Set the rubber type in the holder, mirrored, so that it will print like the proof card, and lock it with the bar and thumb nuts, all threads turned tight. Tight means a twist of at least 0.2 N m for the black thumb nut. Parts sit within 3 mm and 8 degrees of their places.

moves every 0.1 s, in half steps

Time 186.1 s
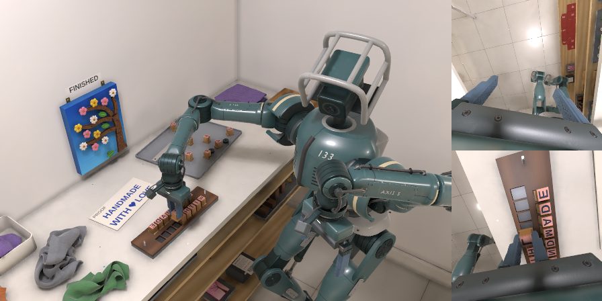C536 R452767523500600500418500557021e471705596 L551695418500600500450500586110e623657427

R498514500
R498528502
R498534502
R500532500
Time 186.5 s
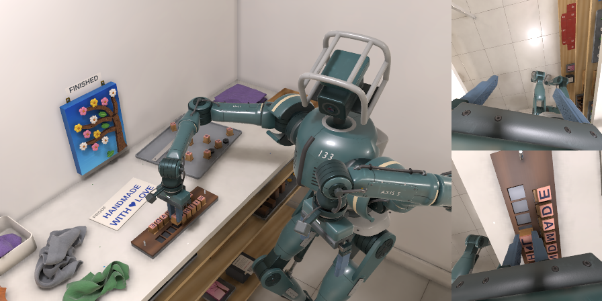C536 R452772523500600500418501557021e471707596 L551695418500600500450500586110e623657427

R500526498
R500518500
R502514500e500500498
R502512500e500498498
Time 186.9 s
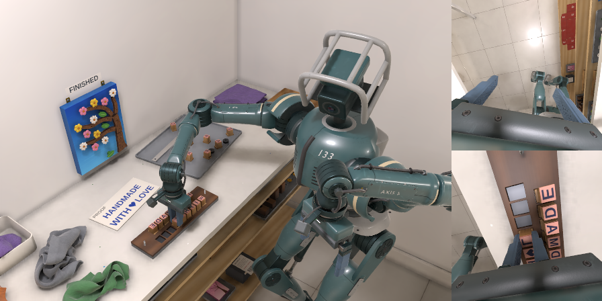C536 R452776523500600499418501557021e471709595 L551694418500600500450500586110e623657427

hold
R500504500
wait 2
R500504500500500500512
hold
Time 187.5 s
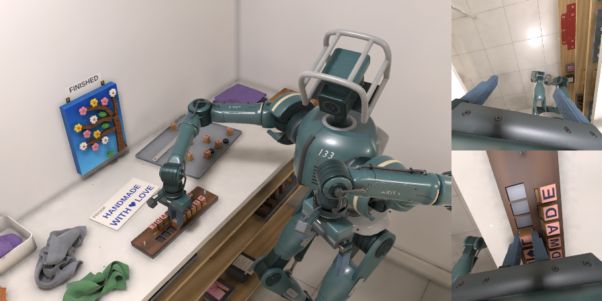C536 R452776523500600500418500557024e471709595 L551695418500600500450500586110e623656426

hold
hold
R500488500
R500472500
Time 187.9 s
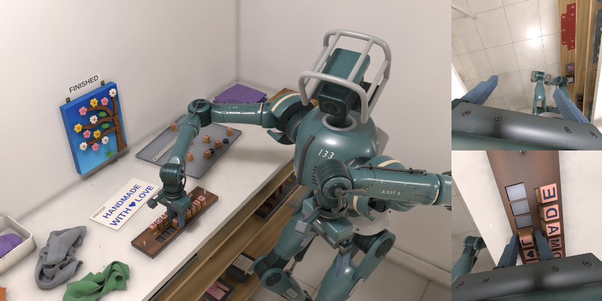C536 R452776523500600500418500557033e471709595 L551695418500600500450500586110e623656426

R500454508
R499446522
R494448550498502502500
R487460586496506504500
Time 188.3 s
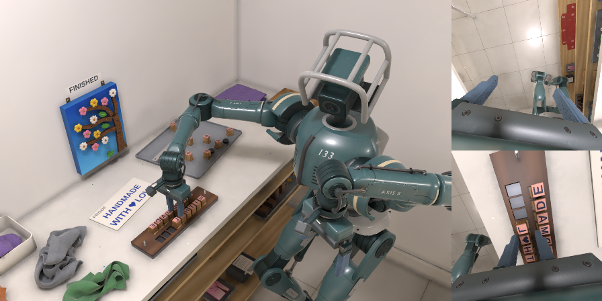C536 R452766528499600499418500558033e472704601 L551695418500600500450500586110e623656426

R484476615494510504500
R482488629490512506500
R482496631488514508500
R480498633490516508500
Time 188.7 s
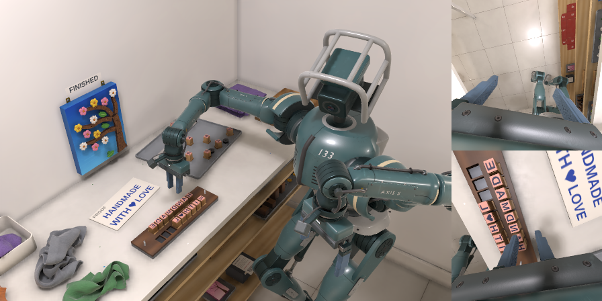C536 R448762554494600492424500565033e483704626 L551695418500600500450500586110e623656426

R481498635490516508500
R480498633490514510500
R481498635490514510500
R481500635492516510500
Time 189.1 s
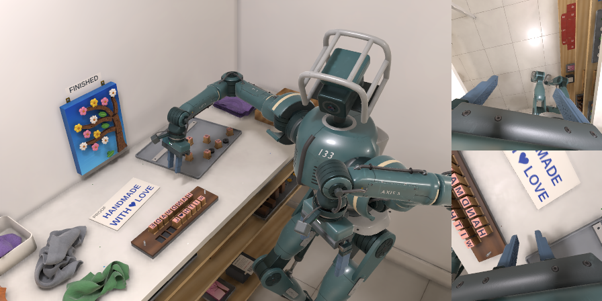C536 R444762582486598486431500573033e502705646 L551695418500600500450500586110e623656426

R481498635492516510500
R480498633490516510500e582506543 Le500500500
R480498633490514510500e573510534
R480498633492514512500e565512524
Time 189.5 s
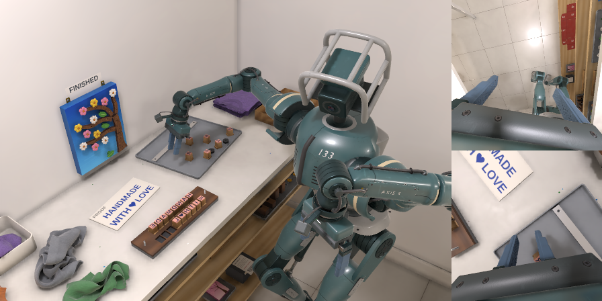C536 R440761610477595481440501580033e519706655 L551695418500600500450500586110e623656426

R481498635494516512500
R481498635492516512500
R479498635492516512500
R479498635494514512500e516512503
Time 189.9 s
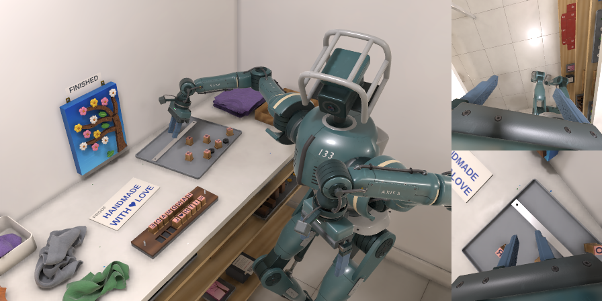C536 R436761635467592479448501585033e529707658 L551695418500600500450500586110e623656426

R481500635494514512500
R480502633494514512500
R482510625496512510500
R484524605498508508500
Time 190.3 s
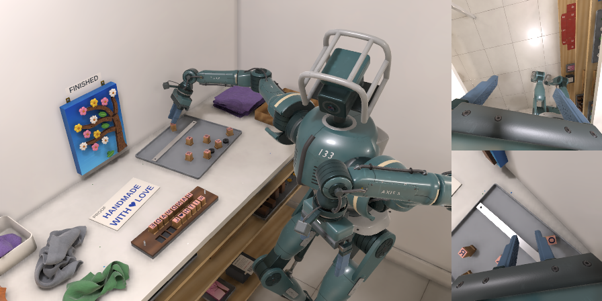C536 R431762667457588479458501591033e528709658 L551695418500600500450500586110e623656426

R489532574500506504500
R493534540
R497526516
R498516506
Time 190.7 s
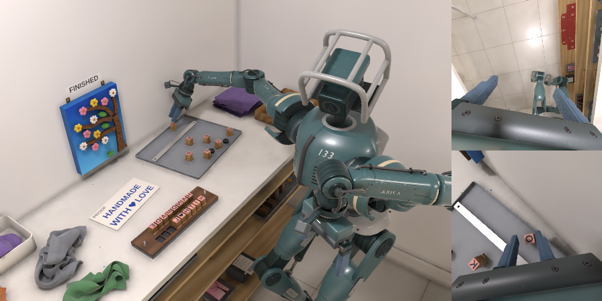C536 R430768678455587480460500592033e522710656 L551695418500600500450500586110e623656426

R500508500
R500504500
R500502500500500500500
hold
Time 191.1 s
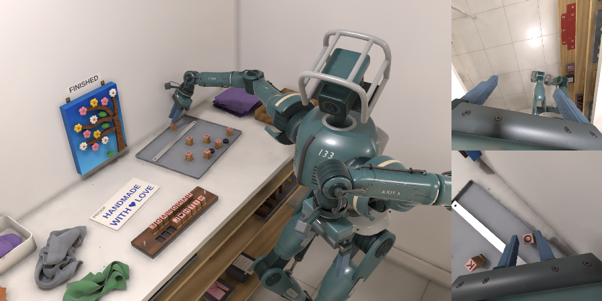C536 R430769678454587480460500592033e522710656 L551695418500600500450500586110e623656426

hold
R500510500
R500520500
R500532500e496512496
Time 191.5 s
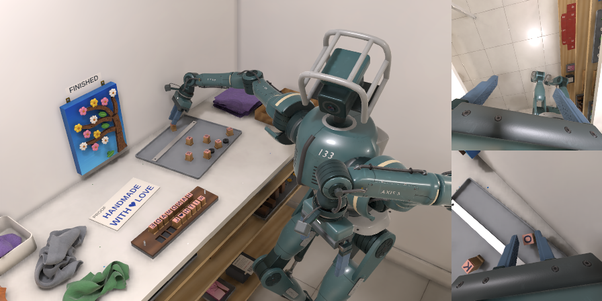C536 R430772678455587480460500592033e521710656 L551695418500600500450500586110e623656426

R500538500
R500532500
R500520500
R500508498
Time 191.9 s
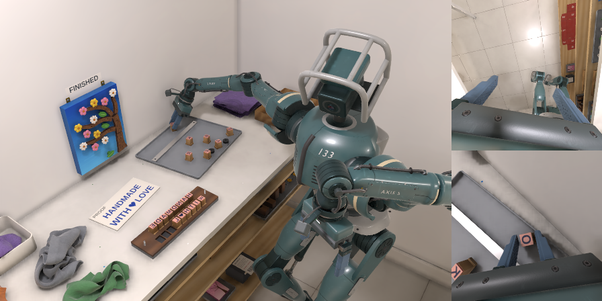C536 R430778678454587480460500592033e520712655 L551695418500600500450500586110e623656426

R500502500
hold
R500500500500500500480
hold
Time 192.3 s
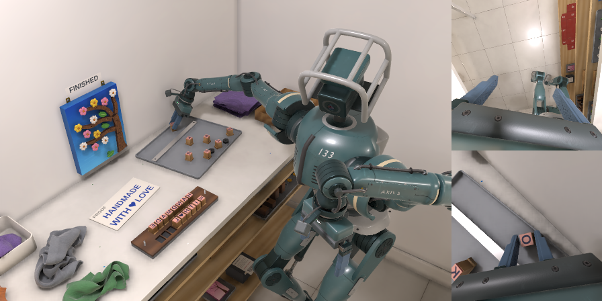C536 R430778678454587480460500592026e519712655 L551695418500600500450500586110e623656426

hold
hold
hold
hold
R500484500
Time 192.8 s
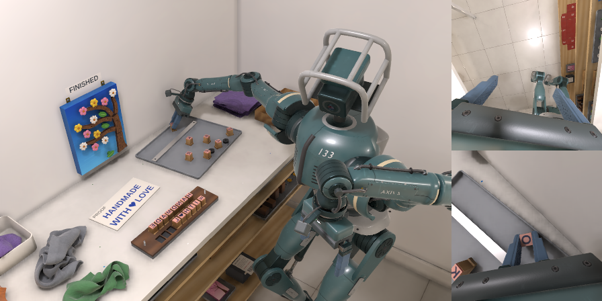C536 R430778678454587480460500592021e520712655 L551695418500600500450500586110e623656426

R500464500500500500490
R500442496500498500500
R502432488
R505438462
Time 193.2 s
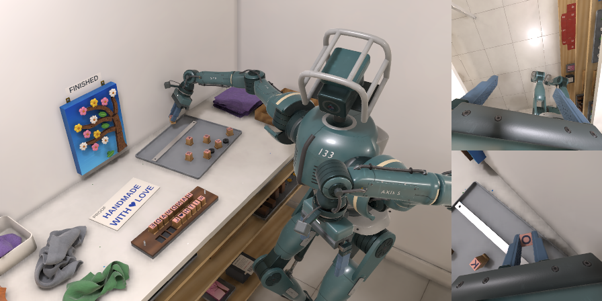C536 R430765676454587480460500591020e523710656 L551695418500600500450500586110e623656426

R508452432500498500500
R511468400500492500500e540500513
R512482380498488500500e532502509
R514490367498486500500e524502505
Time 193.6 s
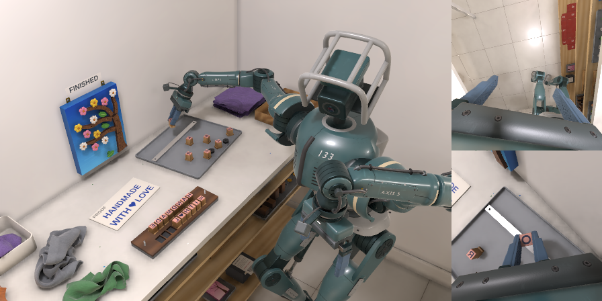C536 R432759654456587478454500589020e531710659 L551695418500600500450500586110e623657426

R513494365498486500500e512500502
R513498363500484500500
R513500363500484500500
R515500365500486500500
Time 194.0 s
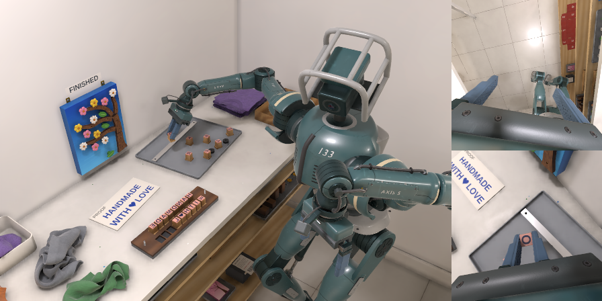C536 R435759625458587473445499584020e532708659 L551695418500600500450500586110e623656426

R515498365498486500500e470498493
R515498365498484500500e460500489
R514496367500484500500e449498486
R514496367500486500500
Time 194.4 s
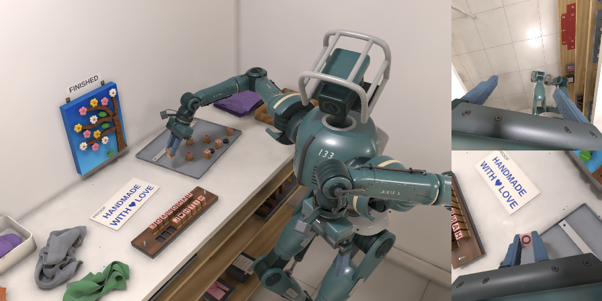C536 R439758597461587469436499577020e524707657 L551695418500600500450500586110e623656426

R515498365498486500500
R515498365498486500500
R513498365500486500500
R514498367500486500500
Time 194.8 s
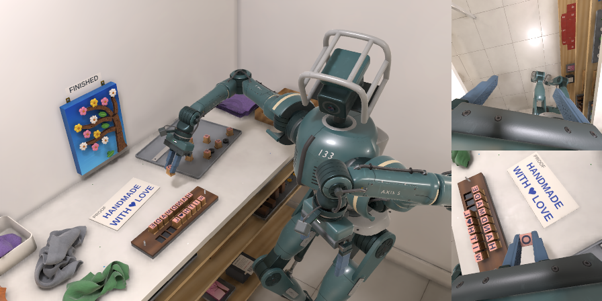C536 R442758568465587465429500570020e508706650 L551695418500600500450500586110e623656426

R516498367500484500500
R515496365500484500500e413490427 Le500498500
R516498367500486500500e417486419
R514500367498488500500
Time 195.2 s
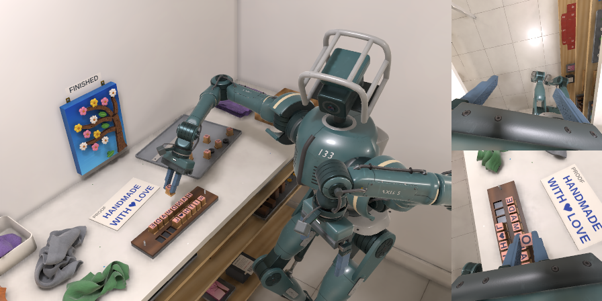C536 R445758544468587462422500563020e490704635 L551695418500600500450500586110e623656426

R516508371498488500500
R512520388500490500500
R509530410500494500500
R506534446
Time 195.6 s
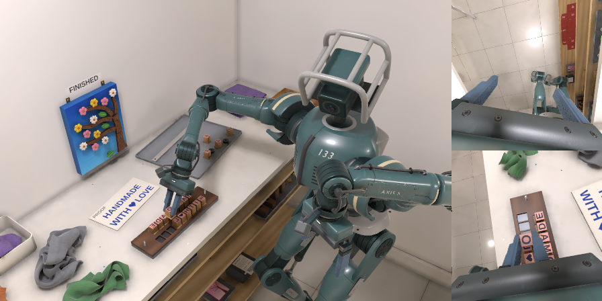C536 R448763518472587459418500557020e477705615 L551695418500600500450500586110e623656426

R503530478
R500522496
R500512498
hold
